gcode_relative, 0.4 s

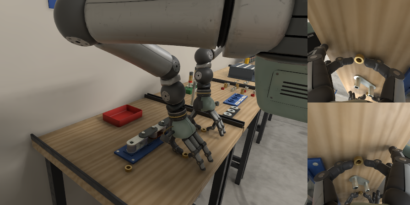R 325 -170 8, -22 14 -97, -97 -16 19, 23, tips 0 -22 129, 23 79 145, 0 19 132, -23 79 145. L 295 41 4, -25 -14 -96, 96 -15 -23, 23, tips 0 22 127, 23 -79 144, 0 -19 131, -23 -79 144. Base. Camera 54 580 415, 55 -75 -36, -79 -61 6

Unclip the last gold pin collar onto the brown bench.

T1 G91 G1 X25.2 Y23.9 Z26.9 A-1.8 B-2.5 C-1.8 S44.9
T1 M100 (thumb) 0.0 -6.1 0.3
T1 M100 (index) 0.0 15.0 -9.4
T1 M100 (middle) 0.0 6.3 -0.7
T1 M100 (ring) 0.0 13.3 -9.1
T2 G91 G1 X7.9 Y0.2 Z12.8 A0.7 B-0.9 C0.5 S54.5
T2 M100 (thumb) 0.0 14.0 1.1
T2 M100 (index) 0.0 -13.3 -9.1
T2 M100 (middle) 0.0 -5.4 -0.2
T2 M100 (ring) 0.0 -13.3 -9.1
